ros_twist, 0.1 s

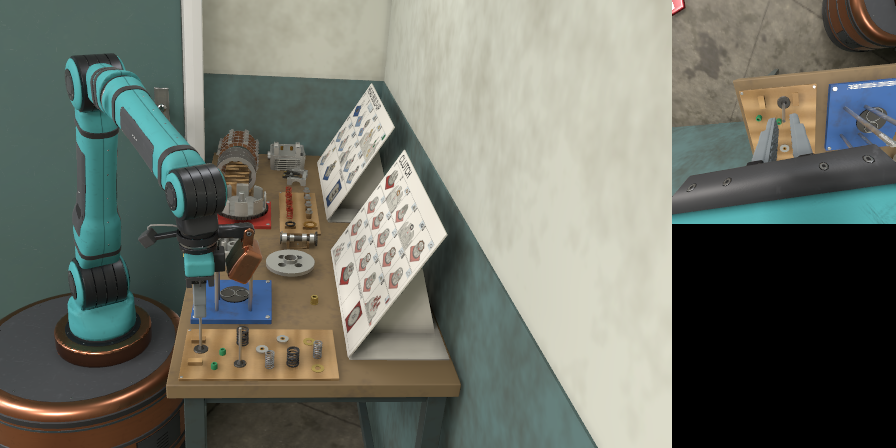R 304 -651 93, 0 0 -100, 0 100 0, 18. Camera 265 -1710 776, 23 87 -44, 97 -22 7

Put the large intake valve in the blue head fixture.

twist: {linear: {x: 0.000, y: 0.000, z: -0.052}, angular: {x: 0.00, y: 0.00, z: 0.00}}
gripper: {position: 0.018}
